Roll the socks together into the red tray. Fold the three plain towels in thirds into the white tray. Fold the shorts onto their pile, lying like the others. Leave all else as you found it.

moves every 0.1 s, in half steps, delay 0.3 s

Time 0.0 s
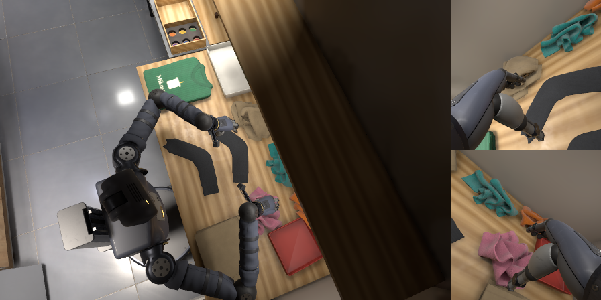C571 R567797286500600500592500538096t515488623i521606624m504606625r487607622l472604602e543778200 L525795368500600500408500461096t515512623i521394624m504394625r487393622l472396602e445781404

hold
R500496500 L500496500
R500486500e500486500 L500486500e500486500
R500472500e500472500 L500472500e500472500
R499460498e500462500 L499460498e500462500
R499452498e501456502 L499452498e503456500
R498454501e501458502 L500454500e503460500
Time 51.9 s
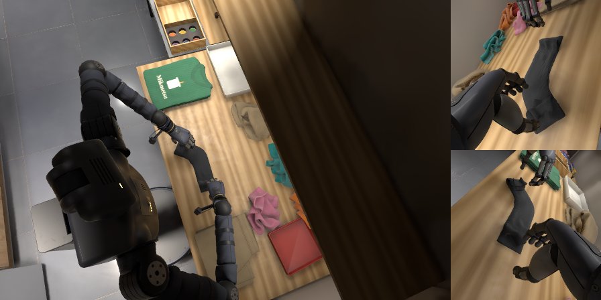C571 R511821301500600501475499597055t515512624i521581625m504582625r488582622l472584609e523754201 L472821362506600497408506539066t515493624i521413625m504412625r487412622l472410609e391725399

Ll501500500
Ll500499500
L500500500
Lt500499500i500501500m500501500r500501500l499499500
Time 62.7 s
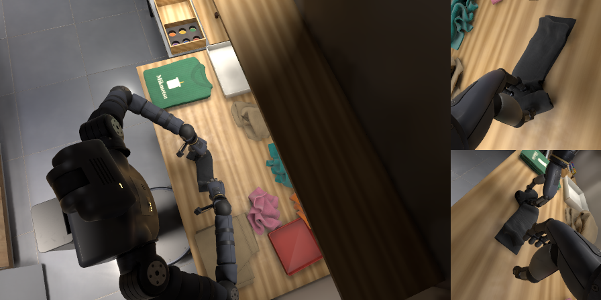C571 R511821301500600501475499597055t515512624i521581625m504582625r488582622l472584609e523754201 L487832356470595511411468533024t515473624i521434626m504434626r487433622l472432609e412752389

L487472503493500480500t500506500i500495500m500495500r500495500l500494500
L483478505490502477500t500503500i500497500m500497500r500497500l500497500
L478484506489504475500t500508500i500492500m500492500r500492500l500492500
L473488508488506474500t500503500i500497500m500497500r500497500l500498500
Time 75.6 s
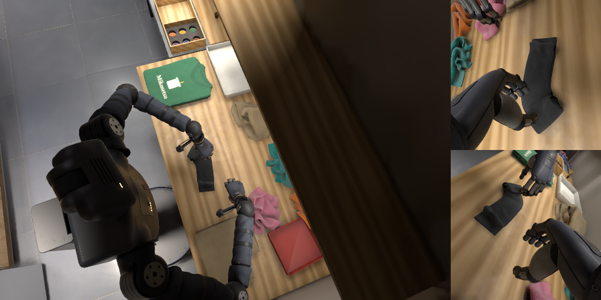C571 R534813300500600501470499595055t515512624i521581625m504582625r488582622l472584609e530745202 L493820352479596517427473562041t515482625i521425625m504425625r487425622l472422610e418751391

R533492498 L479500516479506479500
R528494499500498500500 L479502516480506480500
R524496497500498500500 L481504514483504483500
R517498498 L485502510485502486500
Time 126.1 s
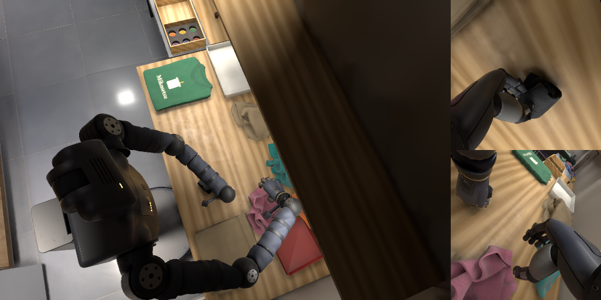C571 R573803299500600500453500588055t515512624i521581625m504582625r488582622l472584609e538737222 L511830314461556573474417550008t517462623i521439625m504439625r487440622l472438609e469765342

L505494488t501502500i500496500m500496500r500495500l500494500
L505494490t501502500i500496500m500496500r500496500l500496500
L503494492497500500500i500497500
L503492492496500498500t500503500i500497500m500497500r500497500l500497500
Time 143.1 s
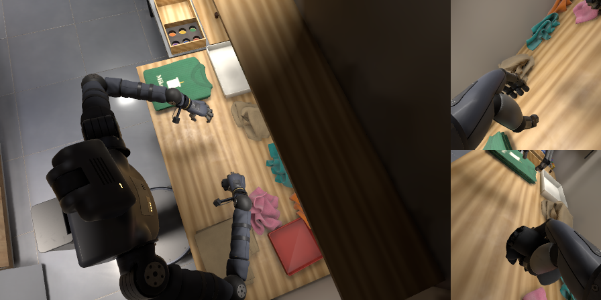C571 R535811310499600508489492599012t515536623i521561624m504565624r487561622l473561609e529748206 L495801389508600499400508504050t515486624i521421625m504421625r487421622l472419610e390738392

R547496493504530499500t502508498
R547496493504530499500
R547498493503532497500
R549496489505532496500i499494499
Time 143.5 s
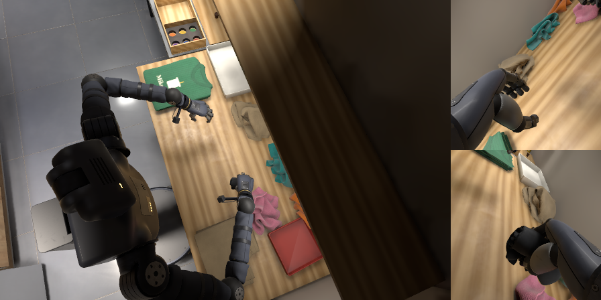C571 R545810310501599511513489599011t514536622i521561624m504565624r487561622l473561609e527750204 L495801389508600499400508504050t515486624i521421625m504421625r487421622l472419610e390738392

R549496486506530498500t502506498i499495499m500499500
R552496481506530498500t502505498r500498500
R556498475505530496500t502503499i500496499l500499500
R557498471505530496500t501502500i500497500
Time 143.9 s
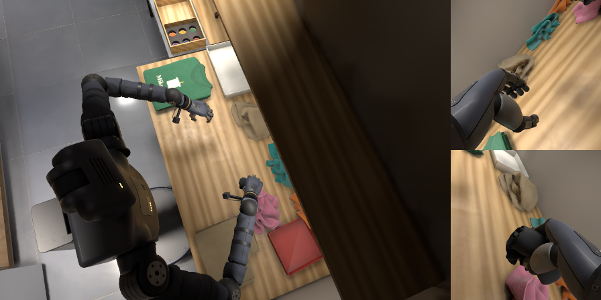C571 R555809309505599514535485593011t514537623i521561625m504565624r487561622l473561609e524753203 L495801389508600499400508504050t515486624i521421625m504421625r487421622l472419610e390738392

R559498467505530496500t501501500m500500501e491508492
R559498461505532496500t501500501i500499500m500501501
R559498459505532496500t501498501l500499500
R556498461503528495500t501499500r500498500
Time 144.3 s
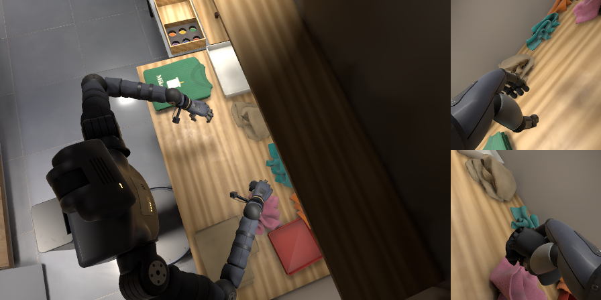C571 R568809304510598516554481582012t514535623i521561625m504564624r487559622l473561609e521756202 L495801389508600499400508504050t515486624i521421625m504421625r487421622l472419610e390738392

R552498465503524495500t501501500m500499500
R540498473502518496500
R525500480503514497500
R514500488
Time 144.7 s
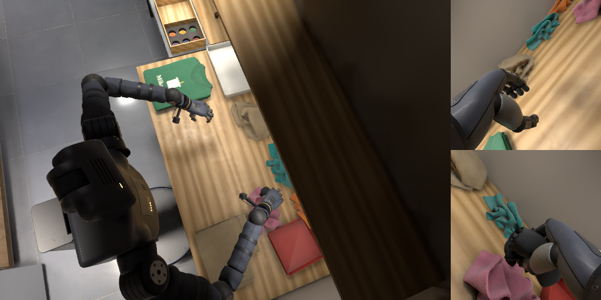C571 R581808296517597516570477567016t514531624i521561625m504565625r487559622l473560609e519758201 L495801389508600499400508504050t515486624i521421625m504421625r487421622l472419610e390738392

R505500496
R500498500499500498500l500499500
hold
hold
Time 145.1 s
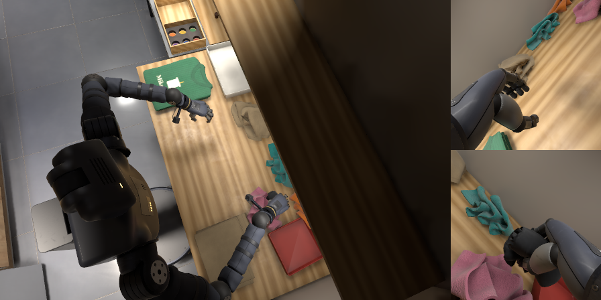C571 R587808291520597516576474559016t515532625i521561625m504564625r487558622l473560609e517759201 L495801389508600499400508504050t515486624i521421625m504421625r487421622l472419610e390738392

R500500500
hold
R503500497500502500500
R509500489500504500500
R517500477500508500500
R524502463500512500500
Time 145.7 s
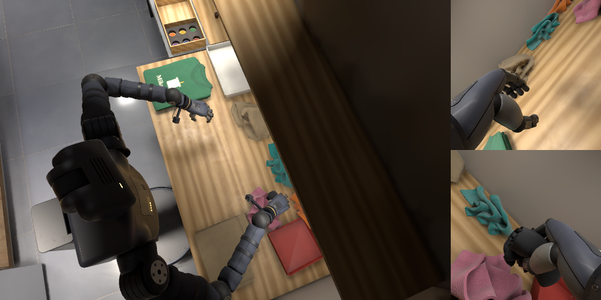C571 R587808291521597516576474559016t515532625i521561625m504564625r487558622l473559609e517759201 L495801389508600499400508504050t515486624i521421625m504421625r487421622l472419610e390738392

R531504454500516500500
R536504447500518500500
R536506444500518500500
R536508444500518500500e501494486
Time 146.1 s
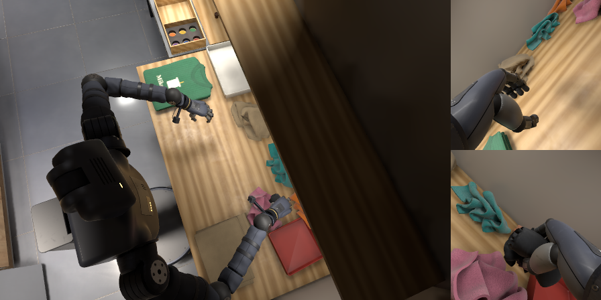C571 R591808287522597515580474555016t515532625i521561625m504564625r487558622l473559609e517759199 L495801389508600499400508504050t515486624i521421625m504421625r487421622l472419610e390738392

R535508446500518500500
R534508444500516500500
R532512443500514500500
R531514444499514498500
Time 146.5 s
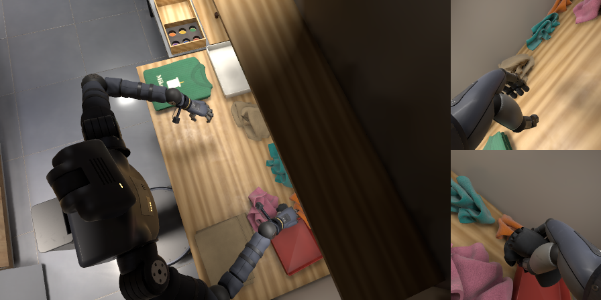C571 R599810275523597512586474544016t515532625i521561625m504564625r487558622l473559609e516759197 L495801389508600499400508504050t515486624i521421625m504421625r487421622l472419610e390738392

R528516444499512498500
R526520445500510497500
R526522445502510496500
R523524451502510496500
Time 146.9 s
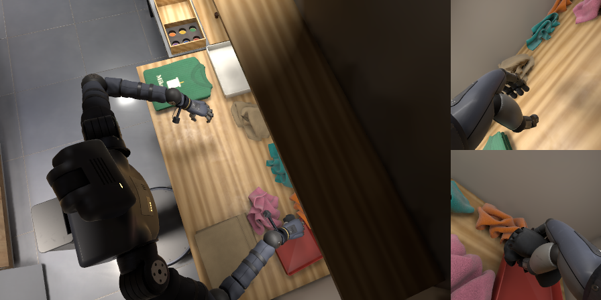C571 R606812263524597509590474534016t515532625i521561625m504564625r487558622l473559609e516758194 L495801389508600499400508504050t515486624i521421625m504421625r487421622l472419610e390738393

R518520457500508497500
R513516470
R507510481500502497500
R503504492
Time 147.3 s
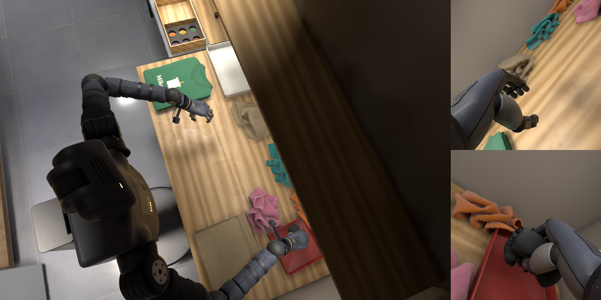C571 R612817252527596508592472527016t515532625i521561625m504564625r487558622l473559609e515758193 L495801389508600499400508504050t515486624i521421625m504421625r487421622l472419610e390738393

hold
hold
hold
hold
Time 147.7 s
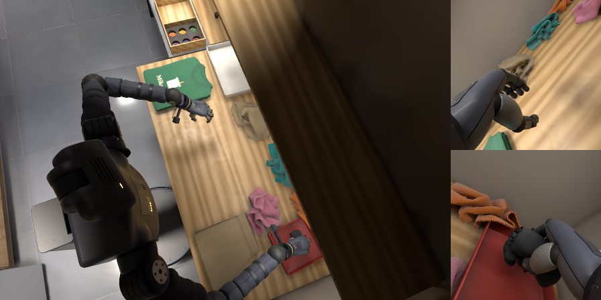C571 R614819247529596508592470525016t515532625i521561625m504564625r487558622l473559609e514759193 L495801389508600499400508504050t515486624i521421625m504421625r487421622l472419610e390738393

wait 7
R499504498
R499508498
R500512497
R502512499
R502512499
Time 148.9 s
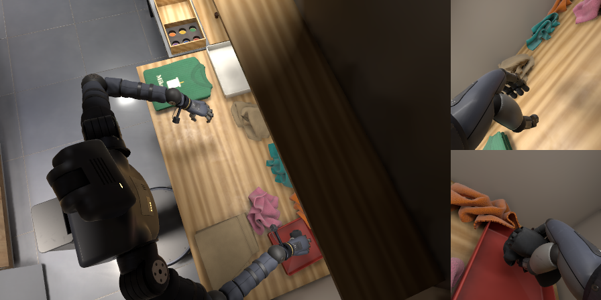C571 R614820247529595507592470525016t515532625i521561625m504564625r487558622l473559609e514759193 L495801389508600499400508504050t515486624i521421625m504421625r487421622l472419610e390738392

R500510500
R500510497500500497500
R500510497
R500512497
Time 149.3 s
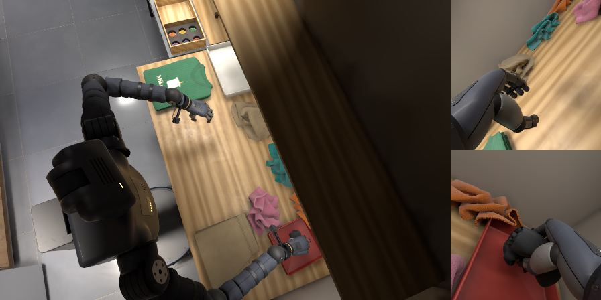C571 R614822247529596508592470525016t515532625i521561625m504564625r487558622l473559609e514759194 L495801389508600499400508504050t515486624i521421625m504421625r487421622l472419610e390738392

R502510499
R502510499
R502510499502500499500
R500510497
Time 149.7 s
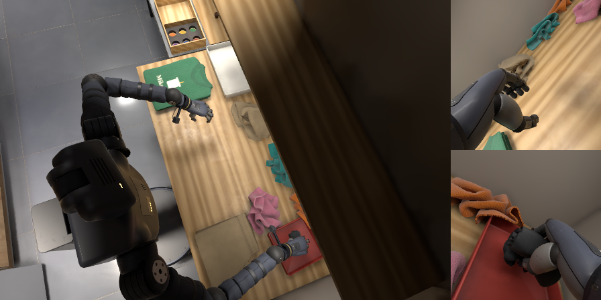C571 R614825246530595508592469525016t515532625i521561625m504564625r487558622l473559609e513760196 L495801389508600499400508504050t515486624i521421625m504421625r487421622l472419610e390738392

R499512496500502497500
R499510498
R500512500
R502512499
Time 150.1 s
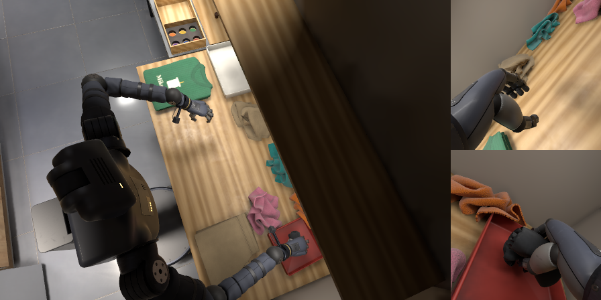C571 R615827246530595508592469525016t515532625i521561625m504564625r487558622l473559609e513761197 L495801389508600499400508504050t515486624i521421625m504421625r487421622l472419610e390738392

R500510497
R500510497
R500512497502500499500
R502510499
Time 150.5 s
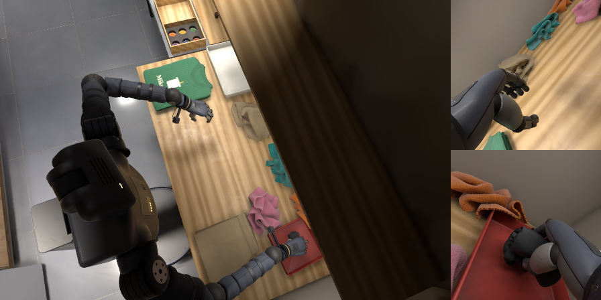C571 R615830246531595508592468524016t515532625i521561625m504564625r487558622l473559609e513763199 L495801389508600499400508504050t515486624i521421625m504421625r487421622l472419610e390738392

R500512500500500497500
R500510500
R499512498
R500510497
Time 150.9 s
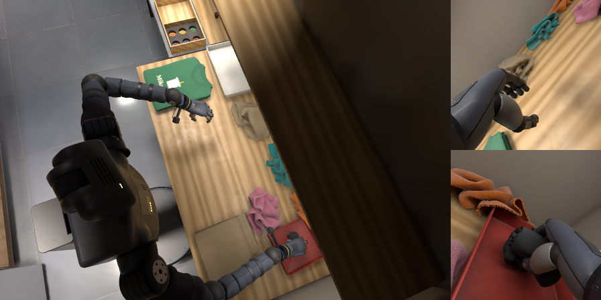C571 R615832245532594509591467524016t515532625i521561625m504564625r487558622l473559609e512763200 L495801389508600499400508504050t515486624i521421625m504421625r487421622l472419610e390738392

R500508497
hold
R500500500
hold
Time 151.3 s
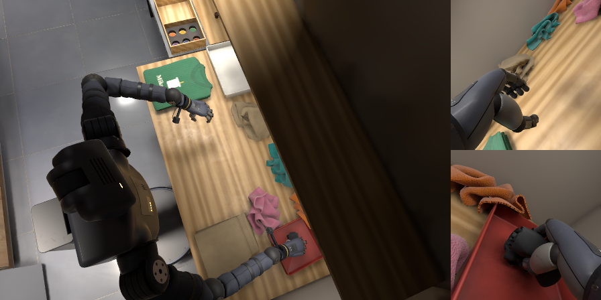C571 R615834245533594509591466524016t515532625i521561625m504564625r487558622l473559609e512764202 L495801389508600499400508504050t515486624i521421625m504421625r487421622l472419610e390738392

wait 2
R497500500
R496500498t500501500i500499500r500501500l500502500
Rt500499500i500502500r500504500l500505500
R497498500t500498500i500503500r500506500l500507500
R497498500t500497500i500503500r500506500l500506500
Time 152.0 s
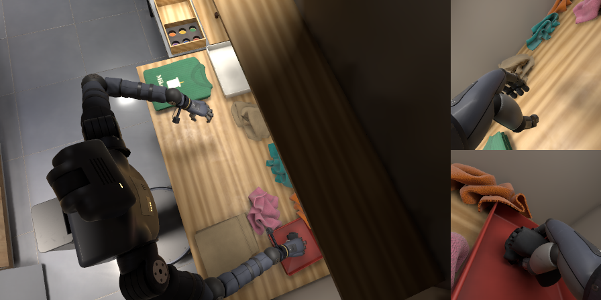C571 R615835245533594509591466524015t515532625i521561625m504564625r487558622l473559609e512765203 L495801389508600499400508504050t515486624i521421625m504421625r487421622l472419610e390738392

R496500498i500502500
Rt501498499m500501500l500502500
R497500500
Rt500498500i500501500m500501500r500501499l500501500
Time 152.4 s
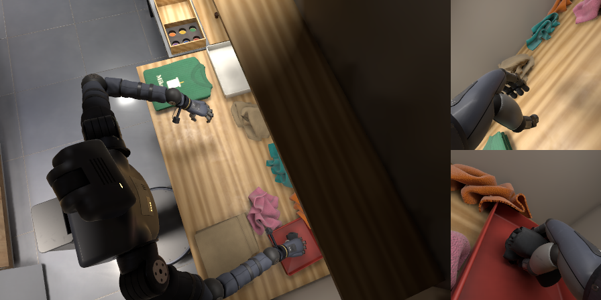C571 R614835245533594509591466524019t515530625i521563625m504564625r487563622l473565609e511765202 L495801389508600499400508504050t515486624i521421625m504421625r487421622l472419610e390738392

R499498498498500501500t500498500l500501500
R499498498t500498500i500502500m500501500r500502500l500502500
R497498500i500501500m500501500
R497500500501500502500i500502500m500502500r500502500l500502500
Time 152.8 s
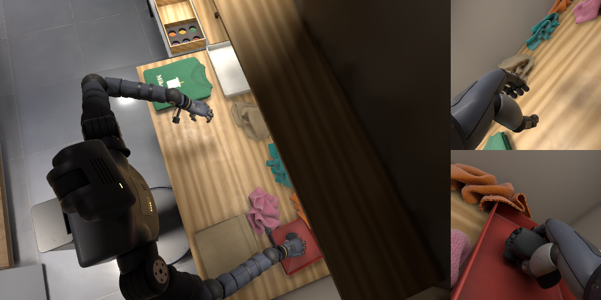C571 R614835244533594508591466524022t515528624i521565626m504565625r487565622l473567609e511765202 L495801389508600499400508504050t515486624i521421625m504421625r487421622l472419610e390738392

Ri500501500
R499498498t500499500i500502500m500502500r500502500l500502500
R499498498498500501500
Rt500498501i500502500m500502500r500502500l500502500
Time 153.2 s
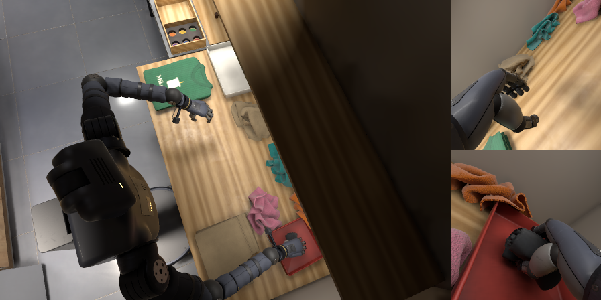C571 R613835244532594508591467524026t515526624i521567626m504567625r487568622l472569609e511765201 L495801389508600499400508504050t515486624i521421625m504421625r487421622l472419610e390738392

hold
R497500500500500503500t500498500i500502500m500502500r500502500l500502500
Rt500498500m500502500l500502500
Rt500496500i500503500m500503500r501503500l500503500
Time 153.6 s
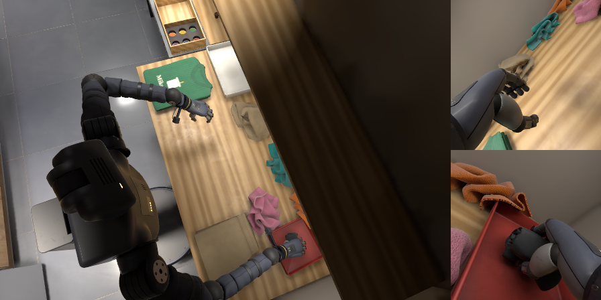C571 R613834244531595508592468524029t515525624i521569626m504569625r487570622l472571609e511764200 L495801389508600499400508504050t515486624i521421625m504421625r487421622l472419610e390738392

Rt500496500i500502500
R499498498500500503500t500494500i500503500m500503500r500503500l500503500
Rt500494500
Rt500494500i500503500m500503500r500503500l500503500
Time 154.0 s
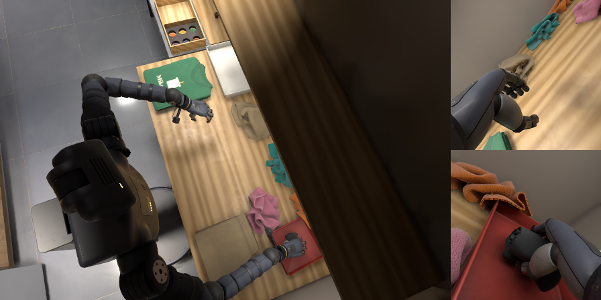C571 R613834244530595508592469524033t515523624i521571626m504572625r487572622l472574609e511764200 L495801389508600499400508504050t515486624i521421625m504421625r487421622l472419610e390738392

Rt500499500
R497500500500500503500t500497500i500503500m500503500r500503500l500503500
hold
R500500500498500501500t500495500i500503500m500503500r500503500l500503500
